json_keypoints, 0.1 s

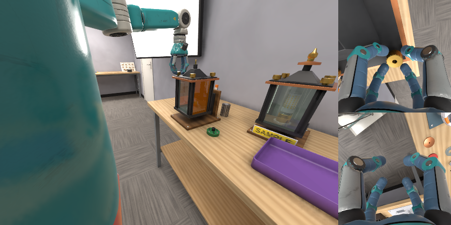R 275 -327 1094, 0 -1 -100, 24 -97 1, 41, tips 0 -27 123, 27 0 123, 0 27 123, -27 0 123. L 504 575 1028, 0 1 -100, -92 -40 0, 32, tips 0 22 123, 21 0 122, 0 -23 123, -23 0 123. Base. Head 57 24. Camera 127 78 1075, 49 77 -41, 84 -54 0
{"right": {"points": [274.7, -326.1, 1213.7, 267.6, -297.8, 1093.4, 282.4, -356.9, 1094.1], "thumb": [0.0, -26.8, 122.7], "index": [26.9, 0.0, 123.2], "middle": [0.0, 27.5, 123.1], "ring": [-27.2, 0.0, 123.2]}, "left": {"points": [504.7, 573.6, 1148.2, 480.5, 564.4, 1028.2, 528.1, 584.9, 1028.3], "thumb": [0.0, 22.1, 122.8], "index": [21.5, 0.0, 122.4], "middle": [0.0, -23.1, 123.2], "ring": [-22.7, 0.0, 122.7]}, "base": [0.0, 0.0, 0.000], "head": [0.998, 0.422]}

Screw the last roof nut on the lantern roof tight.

{"right": {"points": [274.7, -326.1, 1213.7, 267.7, -297.8, 1093.4, 282.5, -356.8, 1094.1], "thumb": [0.0, -26.9, 122.7], "index": [27.1, 0.0, 123.2], "middle": [0.0, 27.7, 123.0]}, "left": {"points": [504.4, 573.5, 1149.4, 482.4, 555.6, 1029.4, 524.7, 593.1, 1029.4], "thumb": [0.0, 24.5, 122.8], "index": [24.5, 0.0, 122.9], "middle": [0.0, -25.4, 123.2], "ring": [-25.1, 0.0, 122.5]}, "base": [-0.2, 0.0, 0.000]}
